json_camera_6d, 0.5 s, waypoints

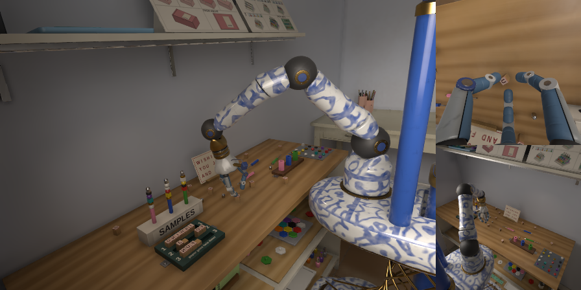R 67 165 985, 35 86 37, -90 42 -12, 31, tips 0 -23 147, 20 12 147, -20 12 147. Base. Camera 546, -9 -94 -32
{"arm": {"position": [0.067, 0.165, 0.985], "rotation": [0.261, 0.291, -0.920, -0.901, 0.415, -0.124], "gripper": 0.031, "thumb": [0.000, -0.023, 0.147], "index": [0.020, 0.012, 0.147], "middle": [-0.020, 0.012, 0.147]}, "base": [0.000, 0.000, 0.000]}

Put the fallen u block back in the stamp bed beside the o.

{"arm": {"position": [0.071, 0.158, 1.004], "rotation": [-0.125, 0.327, -0.937, -0.988, 0.044, 0.148], "gripper": 0.031, "thumb": [0.000, -0.024, 0.146], "index": [0.021, 0.012, 0.146], "middle": [-0.021, 0.011, 0.146]}, "base": [0.000, 0.000, 0.000]}
